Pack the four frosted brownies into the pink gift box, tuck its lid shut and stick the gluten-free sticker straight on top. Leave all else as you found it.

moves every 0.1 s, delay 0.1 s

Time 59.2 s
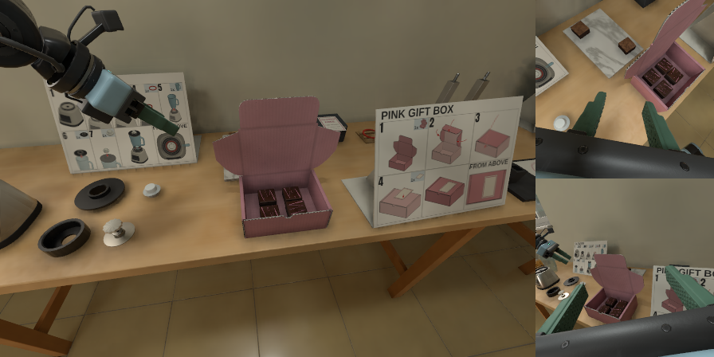C543 R581523307435507576576497565105e637581225 L453551344543579543567504426050e373524268 E500543

R472487521514487500490 L510512513498517503497e516505519
R475491522513487497500e495496534 L510512514497517503500
R479494521512487494492e490498539 L509511514497517503497
R484499520511488490500 L509512514498517503500
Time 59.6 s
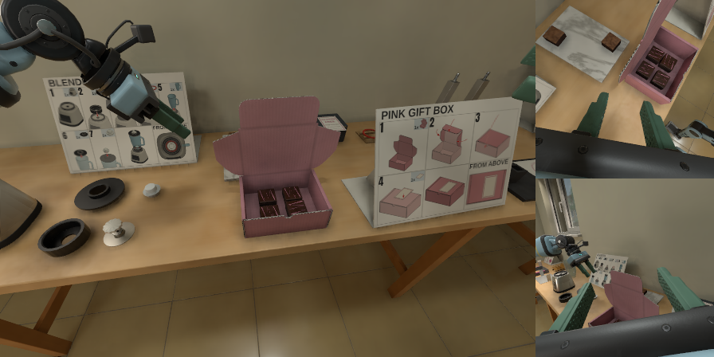C543 R569517316421492561561483577085e636578236 L458556350549583528546503411044e380525277 E500543

R488503518509490487491 L510514513498517503497
R492506516507491486500 L513518513498516503500
R495509516506492484492 L514520512498515503497
R495512518504494483500 L509515507499509502500
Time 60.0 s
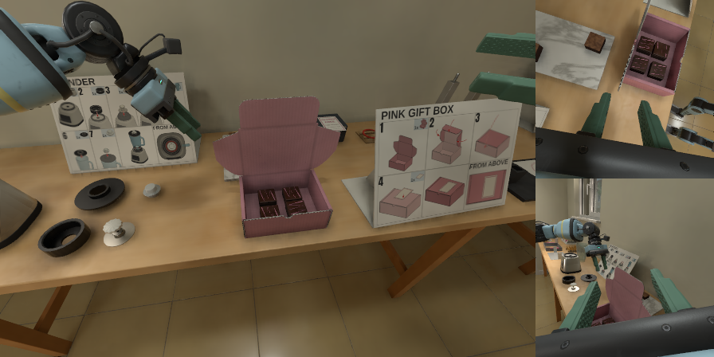C543 R563518325411500546543462582068e632575251 L462563356550586512522501402038e391529286 E500543

R494514520501495483491 L503505502500503501497
R492517522499496482500
R492520524497497481492
R491522526495499482500
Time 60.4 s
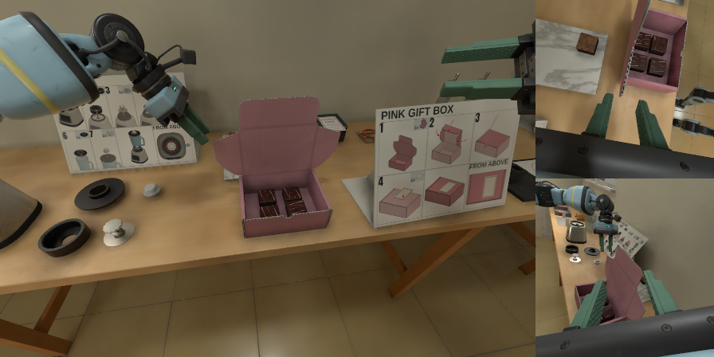C543 R560524333410522539524451584051e628568262 L465566358549587507513500401032e396530289 E500543

R490523526493500483493
R489524526491501483500
R488524526490502484494 L500500500500500500497
R488524526489503485500
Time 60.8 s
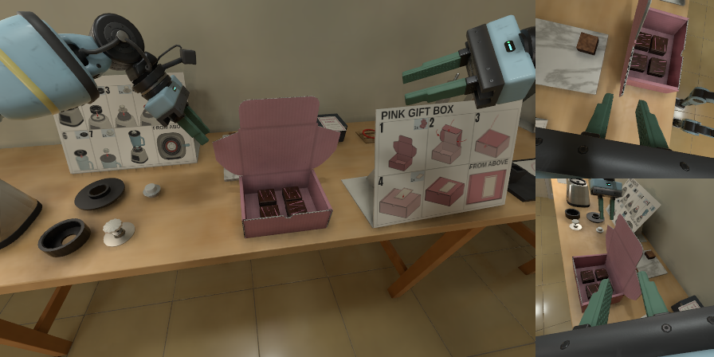C543 R555534345420549533509455589036e621560274 L465566358549587507513500401032e396530289 E500543

R488524526488503485500
R488524525488503485500
R487525524489503486500
R488525523488502486500
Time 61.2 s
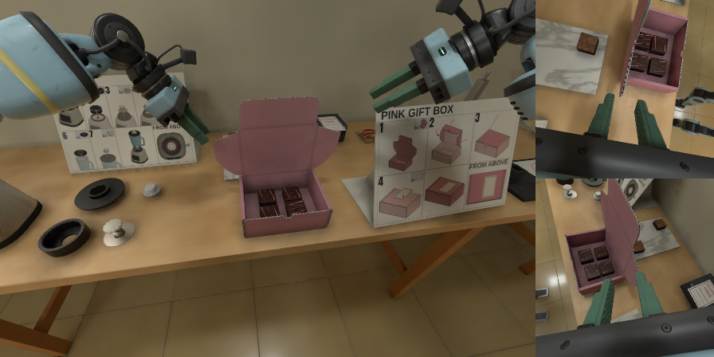C543 R550545356435571525504470595030e611552285 L465566358549587507513500401029e396530289 E500543

R489524521488500486500
R489523519488498486500
R489522516489496486500
R491519511491492487500
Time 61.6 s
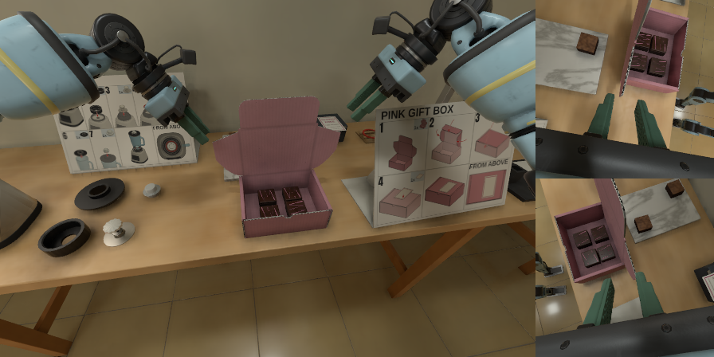C543 R545556365452587511499487599030e594543294 L465567358549587507513500401029e396530289 E500543

R494516506492490489500
R497509503495493493500
R499503501
hold
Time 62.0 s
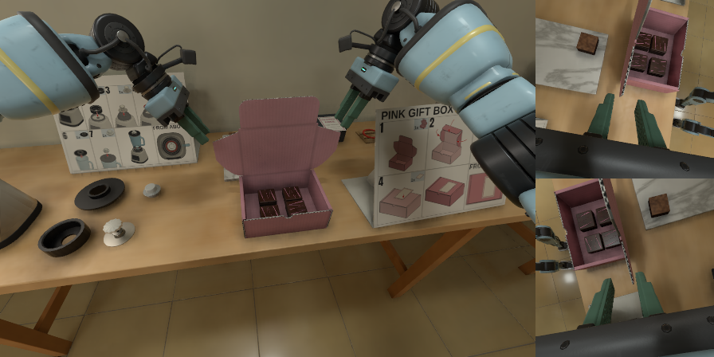C543 R543562369466594495486500599030e576534299 L465567358549587507513500401029e396530289 E500543

hold
R496512503500499500500 L508509504
R491523505 L516519507
R489528504500499500500 L518525507
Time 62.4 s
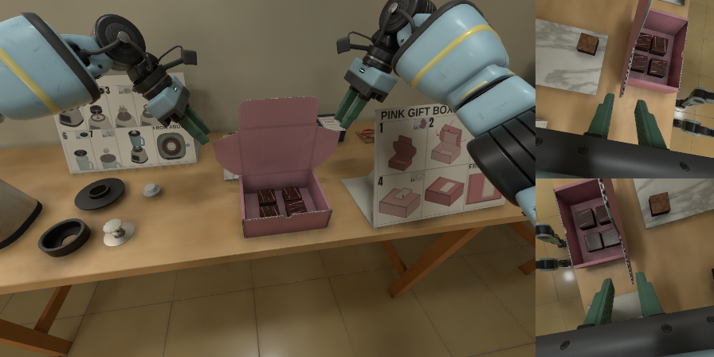C543 R542564369466594495486500599030e575535300 L466568359549587507513500401029e397531290 E500543

R490527501 L516525504
R491526499 L515526502
R491524498 L515524502
R495516499 L509515502
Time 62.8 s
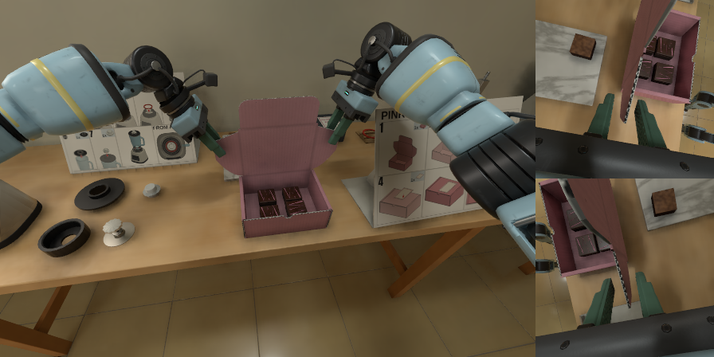C543 R537576370466594495485500599030e575542300 L473579360549587507513500401029e401536293 E500543

hold
hold
R499499500500500500470 L499500499500500500471
hold
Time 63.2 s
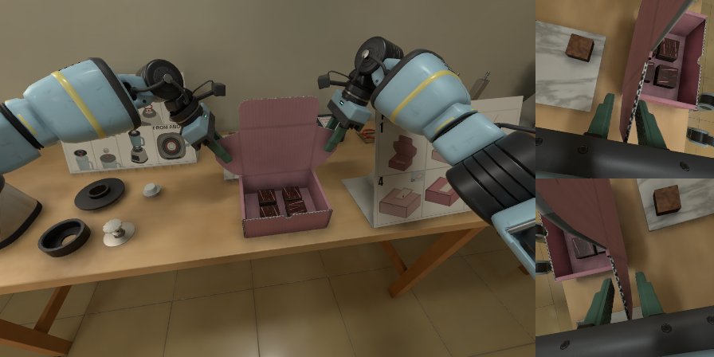C543 R536580369466594495485500599030e576545300 L476583361549587507513500401029e403538294 E500543

L500501500
hold
hold
hold
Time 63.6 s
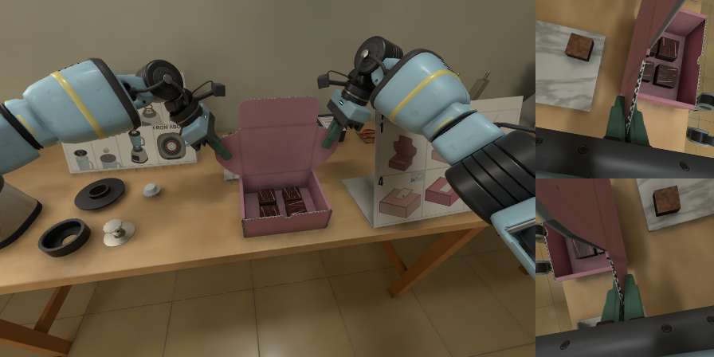C543 R536580370466594495485500599002e575545300 L476583361549587507513500401002e403538294 E500543

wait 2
R501500498500507500500 L501500498500493500500
R501500496500515500500 L501500496500485500500
R500500496500518500500 L502500495500482500500
R500500496499518500500 L502500495500482500500
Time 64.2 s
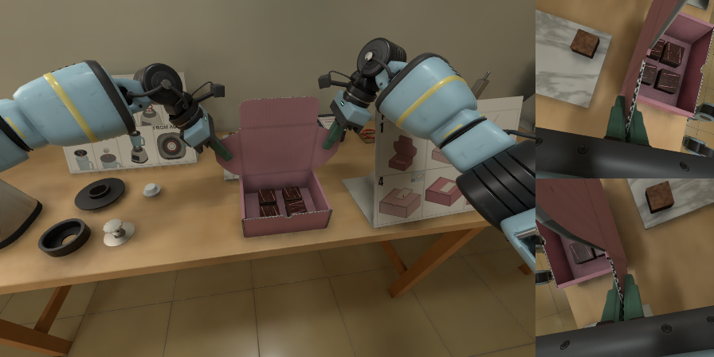C543 R536580368466594500499499600002e580548299 L476583359548587514527501404002e400537292 E500543

R499500496499518500500 L502500495500482500500e492487494
R499500496500518500500e513511495 L502500496500482500500
R499500496499518500500 L503500496500482500500
R499500497499518500500 L503500496499482500500
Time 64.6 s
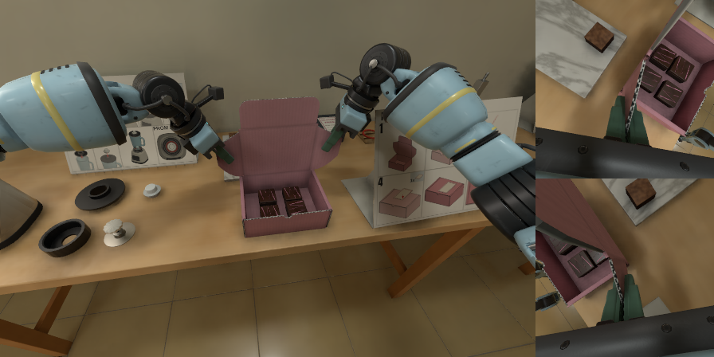C543 R536580367467594510526499597002e587552296 L477583357542587527552501415002e396532290 E500543

R499500497499518500500 L503500496499482500500
R499500497499519500500 L503500497500482500500
R499500497500519500500 L503500497500482500500
R499500497500518500500 L504500497500482500500e508487501
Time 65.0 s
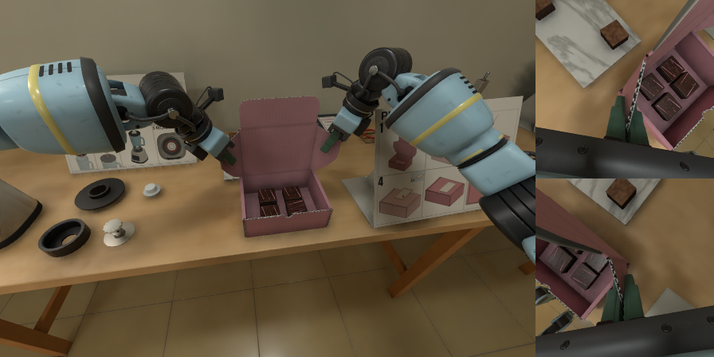C543 R535580365470594517548500588002e591555295 L478583356535587536571500429002e397528289 E500543

R499500497499518500500 L504500497500482500500e510487502
R498500497499518500500 L504500497499482500500e512489503
R498500497499519500500 L504500498500482500500
R498500497499519500500 L504500498500481500500
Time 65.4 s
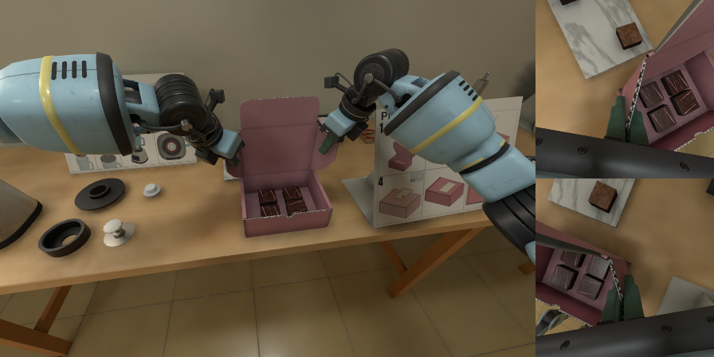C543 R534580364476594525572500569002e593556294 L480583355523587544589500454002e401523290 E500543

R498500498499518500500 L504500498500481500500
R498500498499518500500 L504500498500482500500
R498500498499519500500 L504500499500482500500
R498500499499519500500 L504500500500481500500
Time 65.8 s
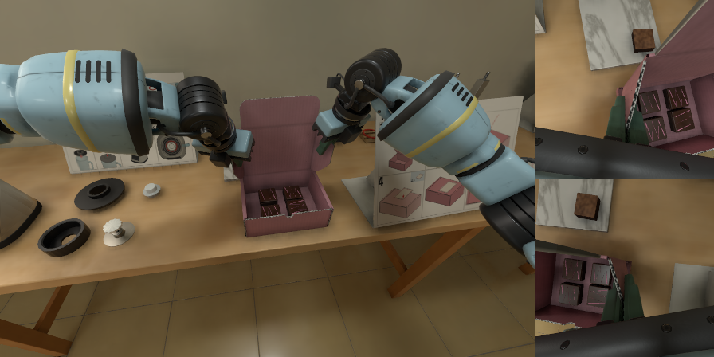C543 R532580363482594530586500551002e592557294 L482583354512586549597500476002e407520292 E500543

R498500499499518500500 L504500500500481500500
R498500499500518500500 L503500500500482500500
R499500498501517500500 L503501499502484500500
R500501497503515501500 L503501498504485500500e516494502
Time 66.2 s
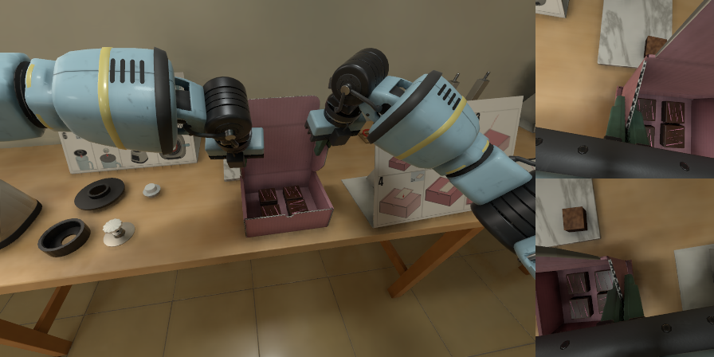C543 R531580362492594534597500523002e589557295 L485583353497586551600500505002e415519294 E500543

R501502495507511502500 L502503496508489501500
R502504492512508502500 L501505493512492502500
R503506489515505502500 L500507491516496502500
R504506489517502503500 L499507490518498502500
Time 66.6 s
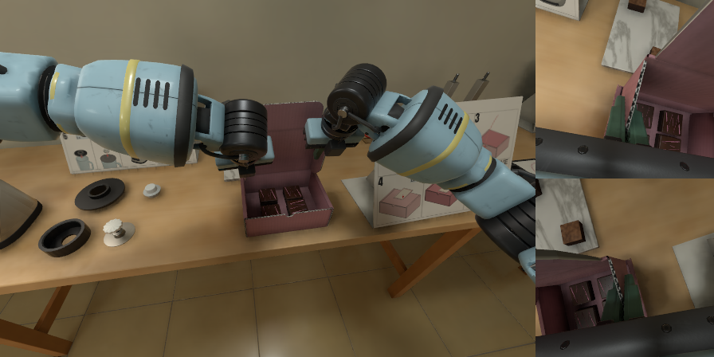C543 R530581359494587548600501510002e592561293 L486584351489578562598499519002e421517295 E500543

R505508489518501503500 L499509490519498503500
R505509489518501502500 L499510491519498503500
R505510490518501502500 L498511492519499503500e517509505
R504509491517501502500 L498511492518499503500e519509505
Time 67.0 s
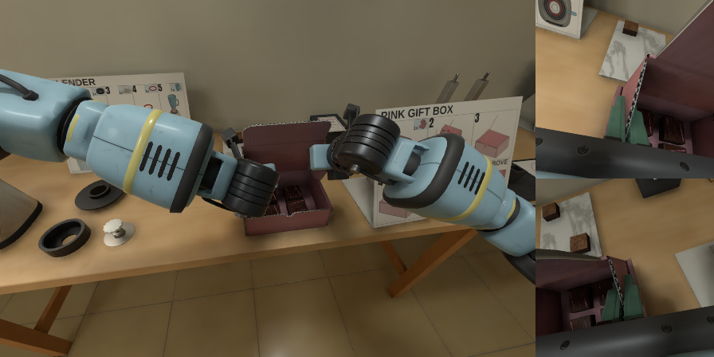C543 R531584355491573568599503510002e602569286 L487587348487560579598497518002e425518296 E500543

R504506494510501502500 L498507495511498501500
R503502498503501501500 L498504498
hold
hold
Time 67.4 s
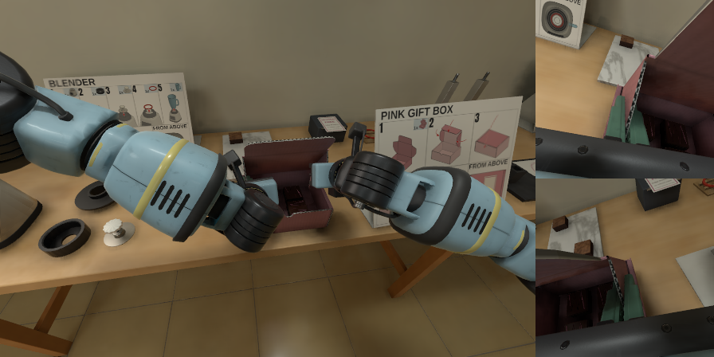C543 R531587352489560579599504511002e607574281 L487590346486546588598496518002e430521297 E500543

R500500500500500500500
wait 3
R500500500500500500500
hold
hold
L498501500
hold
R500500500500500500516
hold
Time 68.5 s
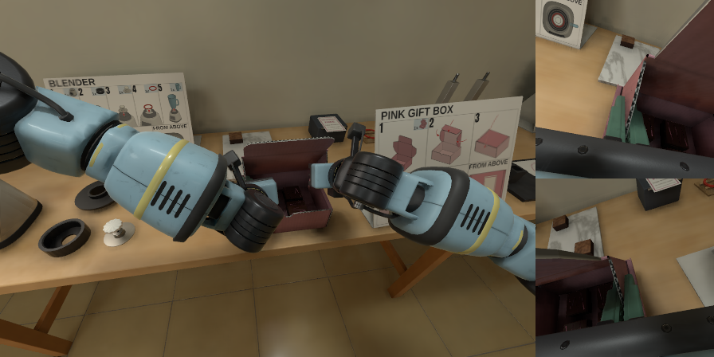C543 R531587352489560579599503511002e607574281 L487590346486546588598496518002e430521297 E500543

hold
R500500500
R502495494500501501500
R504486484
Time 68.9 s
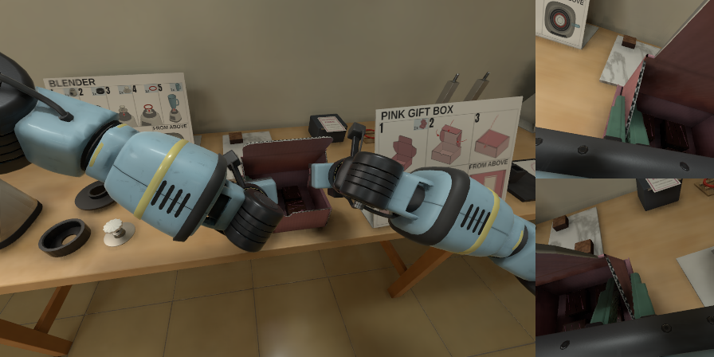C543 R531587352489560579599503511018e607574281 L486590346485546588598496519002e430521297 E500543

R505480476
R504479473
R503474471497499499500
R501466468491496499500
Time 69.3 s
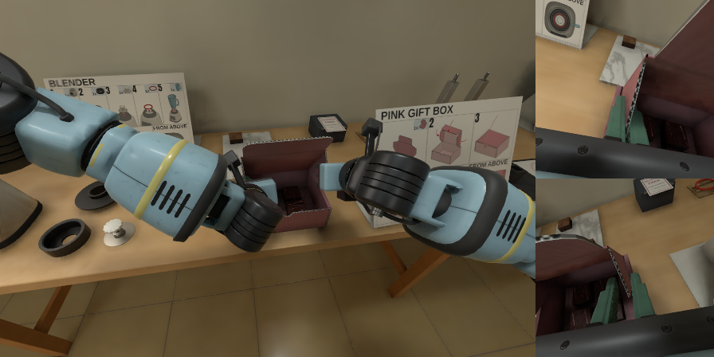C543 R533580343490560580599504510018e610572280 L486590346485546588598496519002e430521297 E500543

R497460468487493499497e497470512
R491457471485491498500e494459516
R480460478484490498494e487448519
R467467486484490497500e477443521
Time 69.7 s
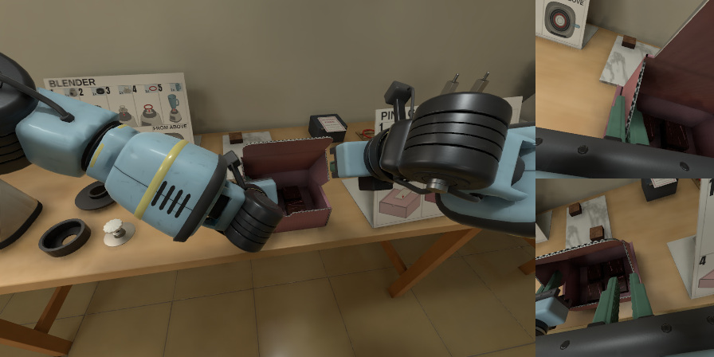C543 R532563329484572568598504518015e609559285 L486590346485546588598496519002e430521298 E500543

R456473495485491497497e469443520
R452478505487491496500e459454519
R456483517489492495495e454468517
R463487529490492495500e454480514
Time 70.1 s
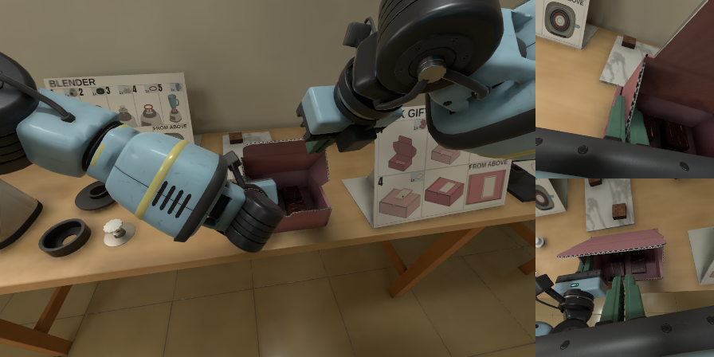C543 R518552326481584550596504529004e596536293 L486590346485546588598496519002e430521298 E500543

R473498534492493495500
R481518531495495496500
R489525522498497498500
R497515511500499499500
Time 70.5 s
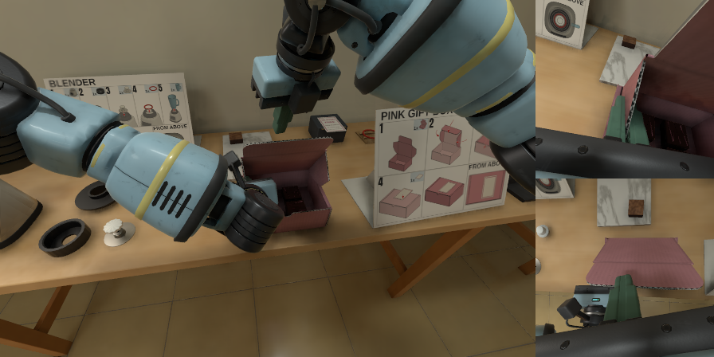C543 R502552339484592535592501540000e579531298 L486590346485546588598496519002e430521297 E500543

hold
hold
hold
R500504495
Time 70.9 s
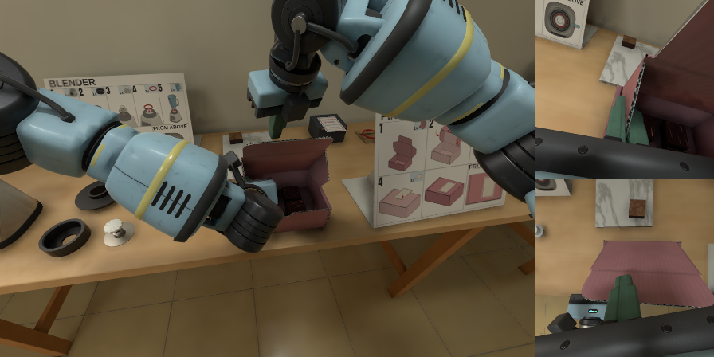C543 R501555342485593534591500541000e577533299 L486590346485546588598496519002e430521298 E500543

R500507490
R501508489502500501500
R501508489504500502500
R501509488504500502500 L500500500500500500500
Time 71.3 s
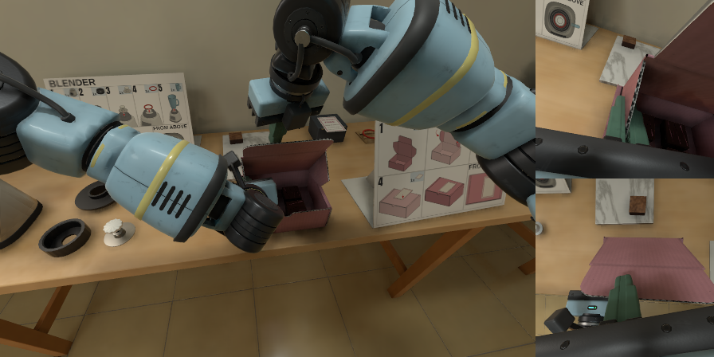C543 R501557339484592536591500540000e580535298 L486590346485545588598496519002e430521297 E500543

R501510489505500502500
R501512491505500502500
R501514492505500502500
R501515493505500502500
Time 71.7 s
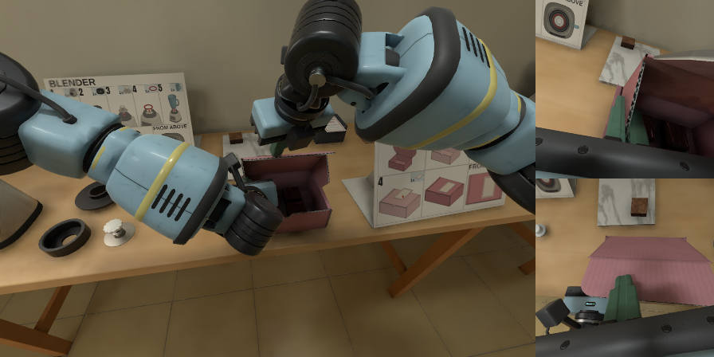C543 R502560335481588543592500540000e585539298 L487591345485545588598496518002e430521298 E500543

R501515495505500502500
R501516497505500502500
R501515498505500502500
R501510499
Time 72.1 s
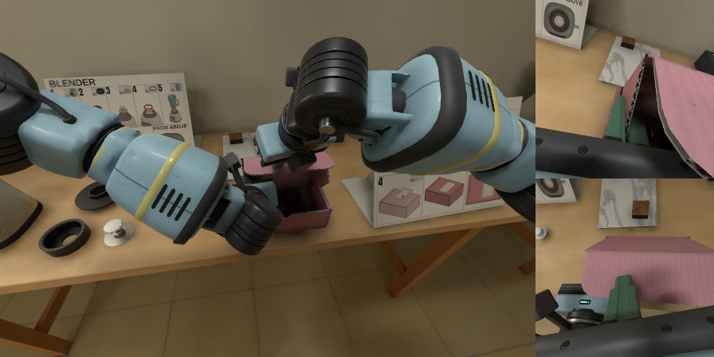C543 R502567332478583551592500540000e589543297 L486591345485545588598496518002e430521298 E500543

hold
R500502500
hold
L499500501499500500516
hold
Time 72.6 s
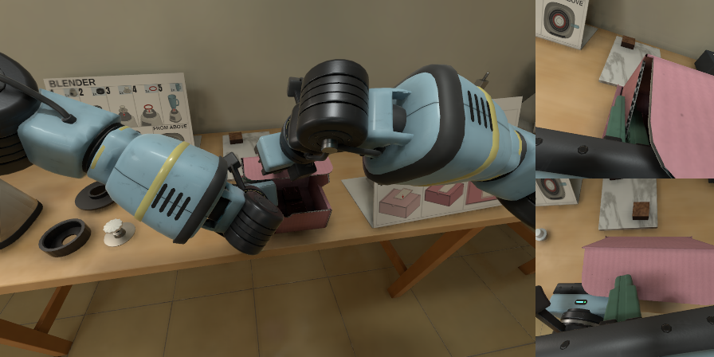C543 R502569332477581553592500540000e590545296 L486590345485545588598496518002e430521298 E500543

hold
R500502501 L501500500
L501499498
L503493487
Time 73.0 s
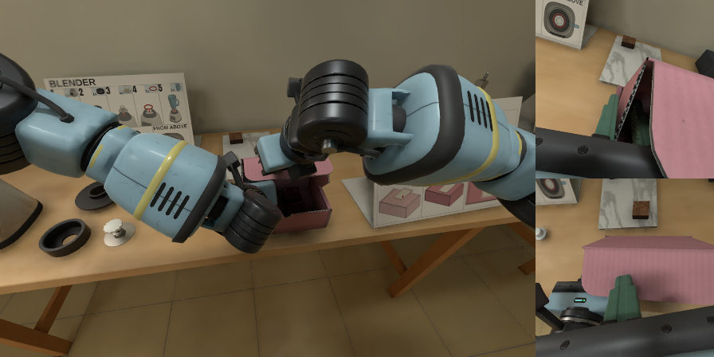C543 R502569332477582553592500540000e590545296 L486590346485545588598496518018e430521298 E500543

L505487476
L506484470
L505484469500501500500e506485495
L503485473497506502500e497482493
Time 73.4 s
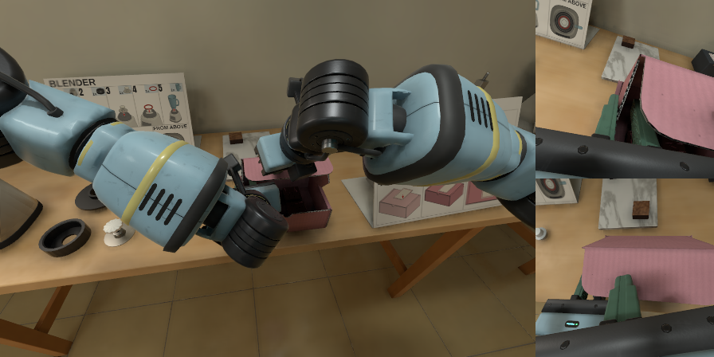C543 R502569332477582553592500540000e590545296 L488586337485545588598496518018e431518297 E500543

L500485477494512505500
R500501502500500500500 L494485482492514507500
L490487485490513507500
L488488489489513507500
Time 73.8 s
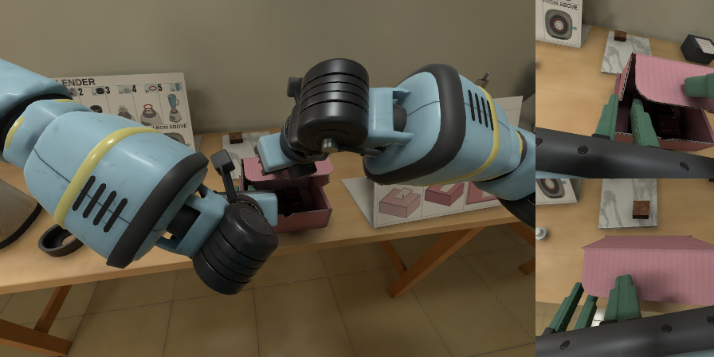C543 R502569332477582553591500540000e590545296 L487579327495551586600504504018e425510293 E500543

L486490494489513507496
L486493502490514505500
L486495509491515504500e454508486
L486498516491516503500e456513486
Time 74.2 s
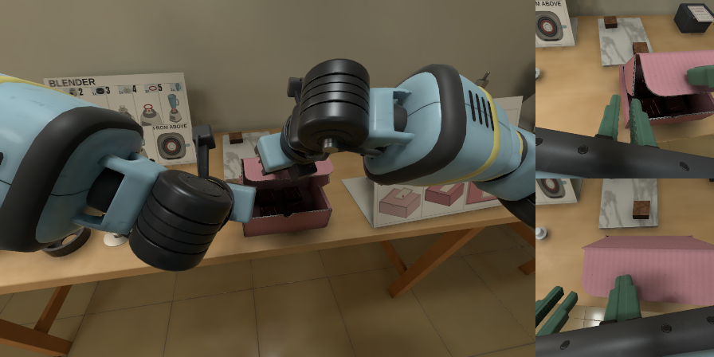C543 R502569332477582553591500540000e590545296 L482574323504562578598512485014e409504286 E500543

L487500520492517501496e462510484
L488501523493517500500
L488502525494517500500
L488504527494518500500e479516492
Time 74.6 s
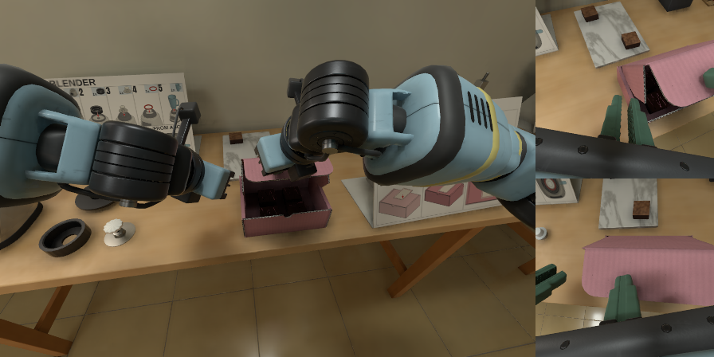C543 R502569332477582553591500540000e590545296 L476574332522573565590511457010e392509279 E500543

L489505528494518499500e484515495
L490506529495518498500
L491506529496518498497
L493508528497518498500
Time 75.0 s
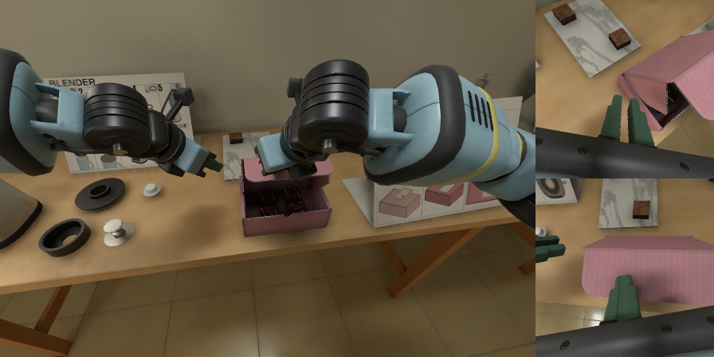C543 R502569332477582553591500540000e590545296 L471576344538578550575505435010e385515277 E500543

L495511528497518498500
L499515527498518498500
L503518526500518497495
L508522525501518496500
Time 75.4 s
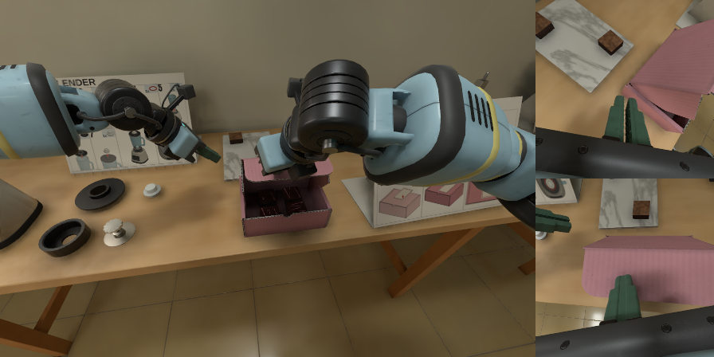C543 R502569332477582553591500540000e590545296 L469580356552578534556499417004e387526282 E500543

L512526524502518496500
L517530521504518495500
L520532517504518495500
L521532513503518497500
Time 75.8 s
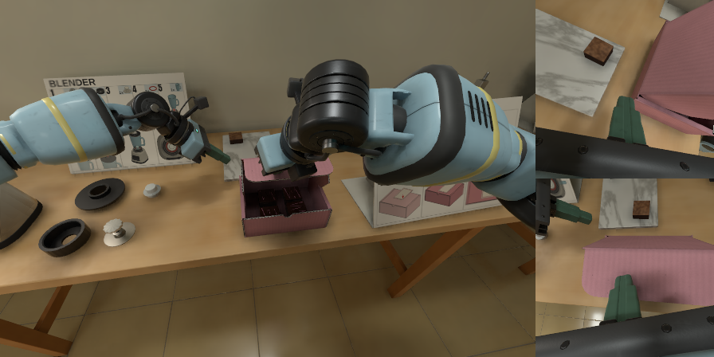C543 R502569332477582553591500540000e590545296 L474590366563574521534498406000e396543291 E500543

L523531509503518498500
L525530502502517499500
L523527497500516501500
L514516497500510501500
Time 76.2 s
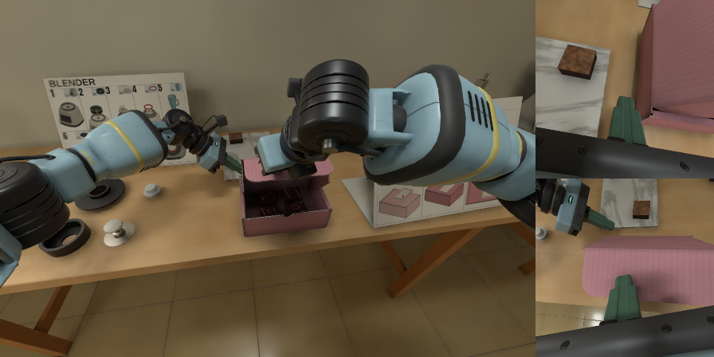C543 R502569332477582553591500540000e590545296 L485605370571570503504500400000e415555297 E500543

L505506499
R500501501
hold
R500502501 L500500500
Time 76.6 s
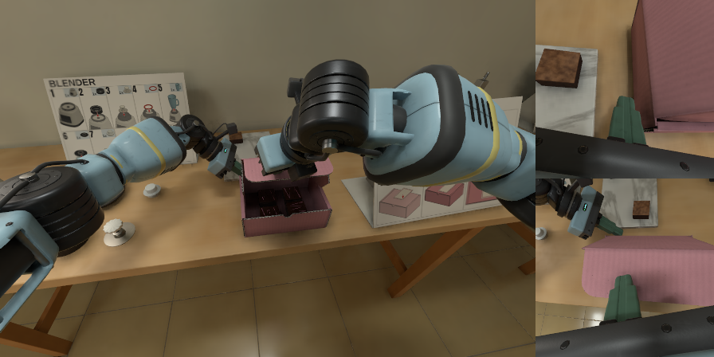C543 R502569332477582553591500540000e590545296 L489609369571571497495500400000e423558299 E500543

R499507501502500501500 L502500496
R498513501504500502500 L504500491500501500500
R499516501504500502500 L503500493
R499516500504500501500
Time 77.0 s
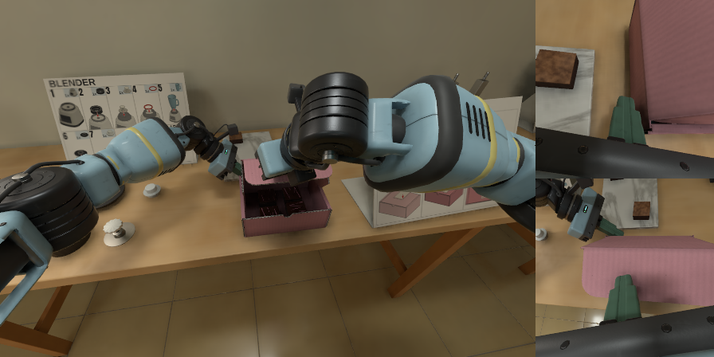C543 R502571332475580555591500540000e591547296 L490609367571571497495500400000e420558298 E500543

R500517500504500501500
R500516500504500502500
R501516500504500502500
R502516500504500502500
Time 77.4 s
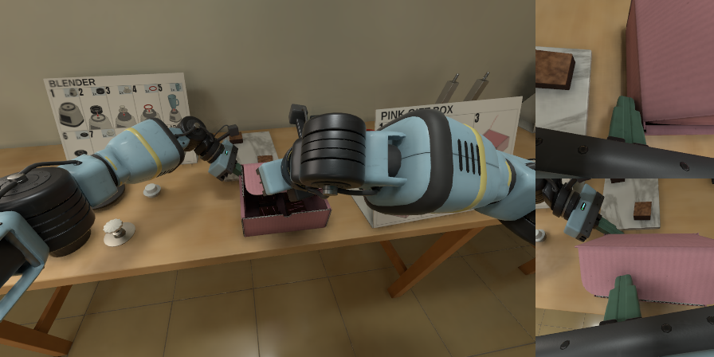C543 R502577331474576559591500541000e593552295 L490609366571571496495500400000e420558298 E500543

R503516500504500501500
R503516500504500501500
R502517500503501501500
R501516501502501501500
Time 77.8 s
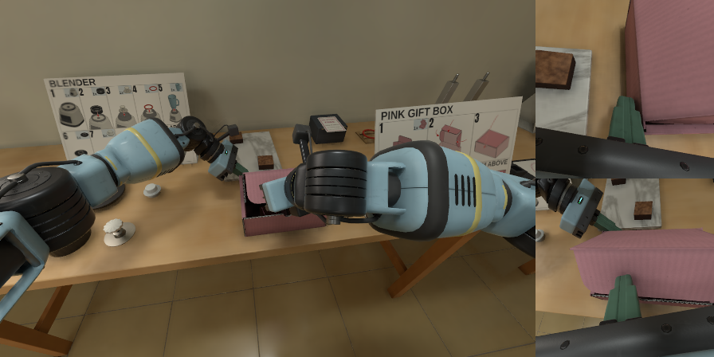C543 R503583330471571564591500541000e595557293 L490609366571571497495500400000e420558298 E500543

R501512502
hold
hold
hold
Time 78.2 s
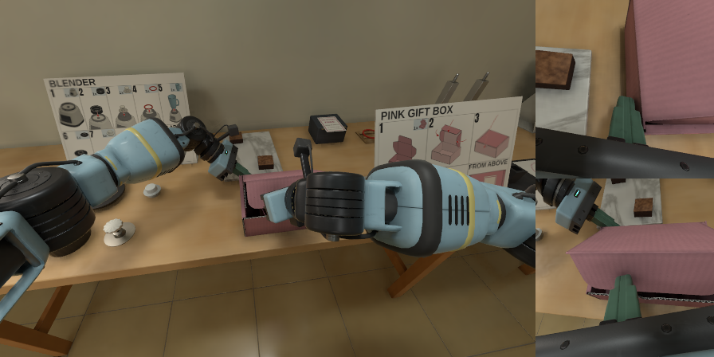C543 R503587329470569566591500541000e596560292 L490609366571571496495500400000e420558298 E500543

R501507501e501499500
R501512500
R501514500
R501514499
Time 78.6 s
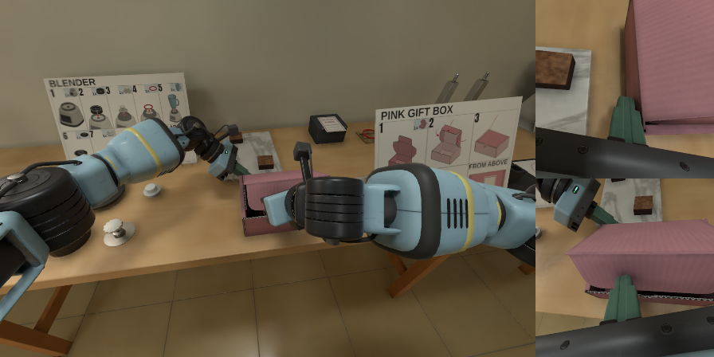C543 R503589329470569566591500541000e596560292 L490609366571571496495500400000e420558298 E500543

R501514499
R501514499
R502514499
R502513498
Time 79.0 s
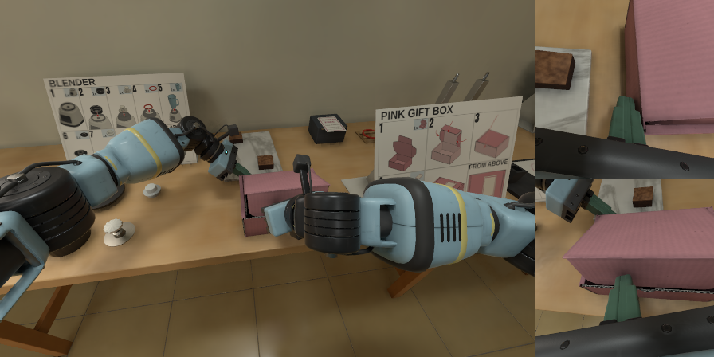C543 R503594327470569566591501541000e597564291 L490609366571571496495500400000e420558298 E500543

R501509500500500499500
hold
hold
hold
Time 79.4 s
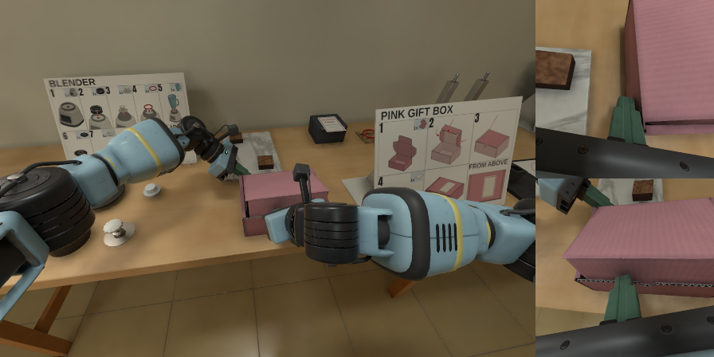C543 R503598326470569566591500541000e597566290 L490609366571571496495500400000e420558298 E500543

R501498498
R502493494
R502480492499500500500
R501467493498500499500e499479506
R500461496497499499500e497473507
